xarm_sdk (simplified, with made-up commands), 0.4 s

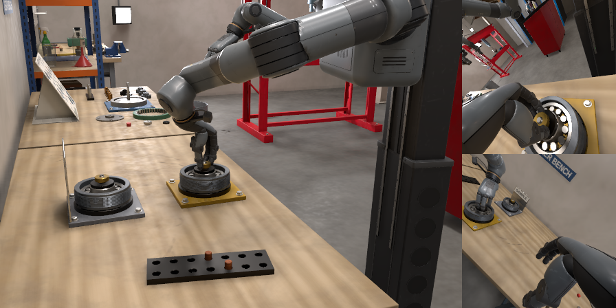R 356 -467 267, 0 -1 -100, 95 33 0, 71, tips 17 3 124, 28 90 125, 6 90 125, -13 40 67. L 460 -45 89, 0 -1 -100, 59 81 -1, 24, tips 17 -25 124, 25 -66 125, 6 -66 124, -13 -42 57. Camera 575 1158 492, -15 -94 -30, -99 15 0
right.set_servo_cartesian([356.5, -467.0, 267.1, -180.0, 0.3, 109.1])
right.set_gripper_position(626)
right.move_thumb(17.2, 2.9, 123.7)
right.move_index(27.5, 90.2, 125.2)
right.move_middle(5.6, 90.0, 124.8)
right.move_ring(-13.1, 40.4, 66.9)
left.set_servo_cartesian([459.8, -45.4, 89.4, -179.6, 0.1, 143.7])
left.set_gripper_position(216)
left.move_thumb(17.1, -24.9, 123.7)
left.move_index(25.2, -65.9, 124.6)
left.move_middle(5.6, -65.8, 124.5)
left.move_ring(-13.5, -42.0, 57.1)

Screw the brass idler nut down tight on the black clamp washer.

right.set_servo_cartesian([356.2, -467.6, 266.9, -179.9, 0.3, 109.1])
right.set_gripper_position(625)
right.move_thumb(17.3, 2.6, 123.6)
right.move_index(27.5, 90.5, 124.4)
right.move_middle(5.6, 89.9, 124.8)
right.move_ring(-13.3, 40.4, 66.5)
left.set_servo_cartesian([459.7, -46.4, 90.2, -179.7, 0.1, 126.1])
left.set_gripper_position(87)
left.move_thumb(22.1, -65.9, 105.6)
left.move_index(23.3, -45.2, 116.8)
left.move_middle(5.6, -47.3, 116.1)
left.move_ring(-13.3, -41.3, 57.6)
